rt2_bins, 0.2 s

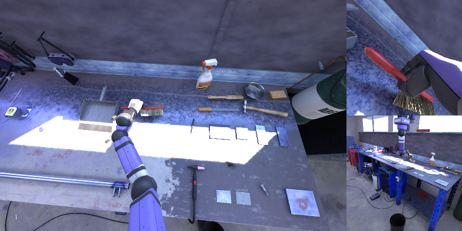R 576 270 958, 21 -3 -98, 98 3 21, 16, tips 14 31 121, 22 61 122, 5 62 123, -13 57 120, -27 57 107. Base. Head 5 69. Camera 256 4 1686, 36 3 -93, 8 -100 0

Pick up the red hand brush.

0 123 125 134 123 108 131 253 128 128 128 128 128 128 128 128 128 128 129 128 128 129 128 128 128 128 128 128
